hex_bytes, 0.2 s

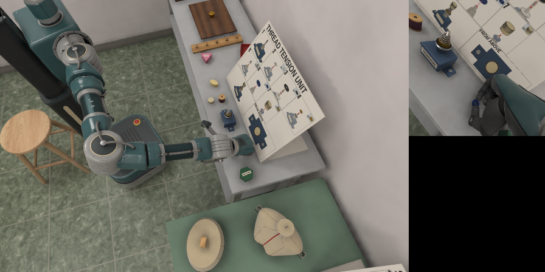R 89 890 378, 0 100 0, 84 0 54, 4, tips 18 32 106, 18 60 108, 6 43 70, -10 40 62, -21 39 56. Base. Camera 1690, -4 89 45, 100 5 0

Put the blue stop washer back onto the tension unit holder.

8057FA6EE800800800FFF8008008008008008008018007E98017FF7F47FA7FA7F0800800800
